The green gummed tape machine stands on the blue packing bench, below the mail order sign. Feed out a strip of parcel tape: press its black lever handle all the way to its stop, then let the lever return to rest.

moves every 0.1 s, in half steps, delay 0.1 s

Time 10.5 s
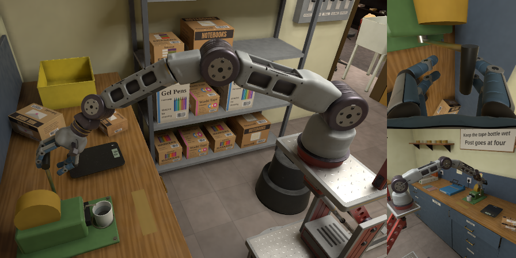C536 R395660408435572474433430473048t518467647i518530646m482531647r482467647e522579432

R484472494499500502500i500502500m500502499
R496460499i500501500
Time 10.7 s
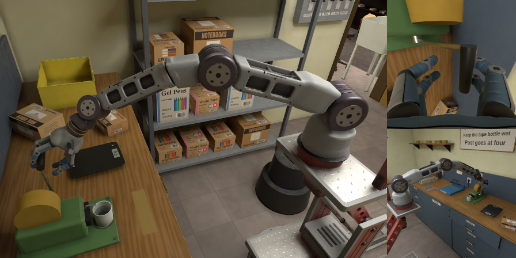C536 R392659407435571474434430473050t518467647i518532646m482532647r482467647e521582431

R507452502m500501500
R526444509
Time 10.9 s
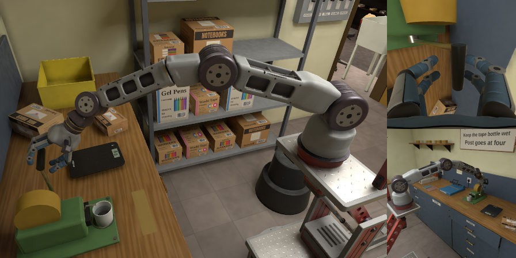C536 R391655407435571474434429474050t518467647i518533646m482533646r482467647e522581431

R542438515
R557434523m500499500
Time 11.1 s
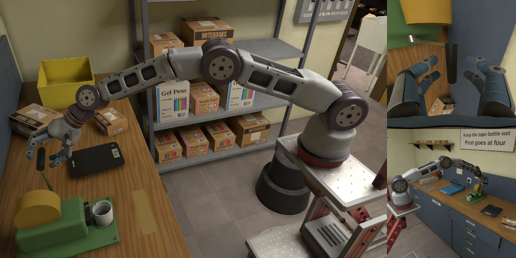C536 R393650408434571474434429474050t518467647i518533646m482534646r482467647e524575432

R561432524
R556442521
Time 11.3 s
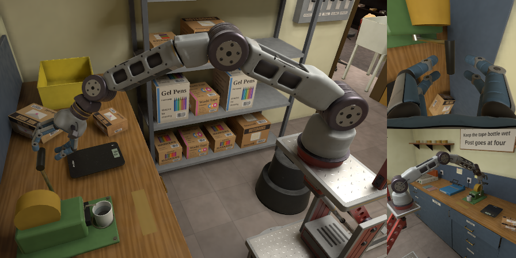C536 R399643410434570474435429474050t518467647i518533646m482534647r482467647e528564433

R542454517
R524476510
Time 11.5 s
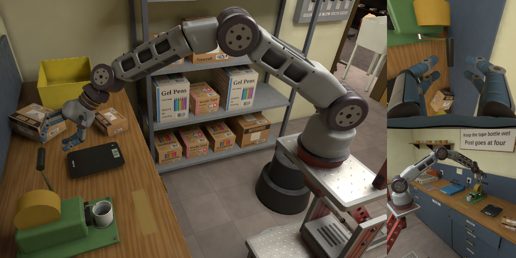C536 R405636412434570474435429474050t518467647i518533646m482533647r482467647e533555434

hold
hold
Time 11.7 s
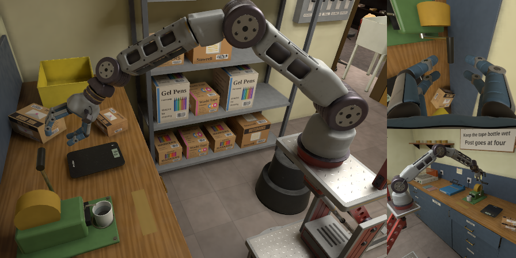C536 R408633414434570474435429474050t518467647i518533646m482533647r482467647e536551435

R500500500
hold
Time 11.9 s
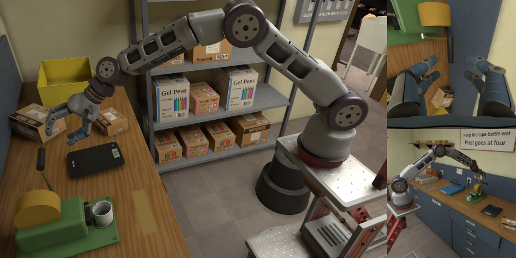C536 R408633414434571474434429474050t518467647i518533646m482533647r482467647e536551435

hold
hold
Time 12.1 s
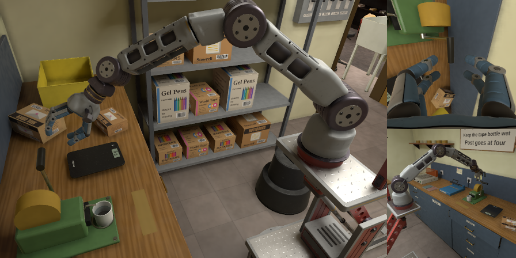C536 R408633414434571474434429474050t518467647i518533646m482533647r482467647e536551435

hold
hold
